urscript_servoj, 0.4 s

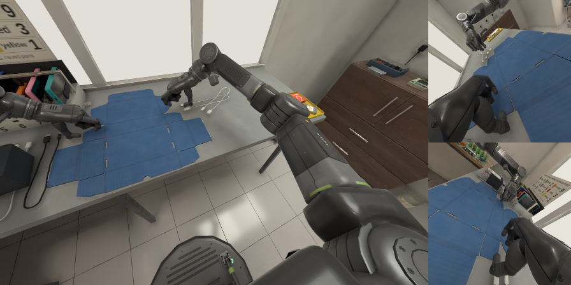R joints 93 27 -67 52 112 -76 -63, 661 -118 62, 2 17 -99, 11 98 17, 28, tips 16 18 107, 16 77 108, 6 44 75, -10 40 66, -22 39 60. L joints 92 29 -70 39 120 -84 -84, 661 207 14, 1 -17 -98, -2 98 -17, 26, tips 16 -18 106, 16 -75 107, 6 -44 74, -10 -40 66, -21 -39 60. Torso joints 140. Base. Head -24 40. Camera 188 -34 445, 53 -31 -79, -40 -91 10
servoj([1.6246, 0.4636, -1.1647, 0.9156, 1.9626, -1.3235, -1.1044]) # right
rq_move(182) # right
set_thumb([0.016, 0.018, 0.107]) # right
set_index([0.016, 0.077, 0.108]) # right
set_middle([0.006, 0.044, 0.075]) # right
set_ring([-0.010, 0.040, 0.066]) # right
set_little([-0.022, 0.039, 0.060]) # right
servoj([1.6052, 0.5071, -1.2291, 0.6739, 2.0857, -1.4629, -1.4643]) # left
rq_move(185) # left
set_thumb([0.016, -0.018, 0.106]) # left
set_index([0.016, -0.075, 0.107]) # left
set_middle([0.006, -0.044, 0.074]) # left
set_ring([-0.010, -0.040, 0.066]) # left
set_little([-0.021, -0.039, 0.060]) # left
set_torso([0.140])
set_base([0.000, 0.000, 0.0000])
set_head([-0.4200, 0.6992])

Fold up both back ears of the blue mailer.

servoj([1.5877, 0.3458, -1.1446, 0.6631, 1.9707, -1.4177, -1.3609]) # right
rq_move(186) # right
set_thumb([0.016, 0.019, 0.107]) # right
set_index([0.016, 0.075, 0.108]) # right
set_little([-0.021, 0.039, 0.060]) # right
servoj([1.6210, 0.4776, -1.2250, 0.5692, 2.0799, -1.5136, -1.5167]) # left
set_middle([0.006, -0.044, 0.075]) # left
set_little([-0.021, -0.038, 0.060]) # left
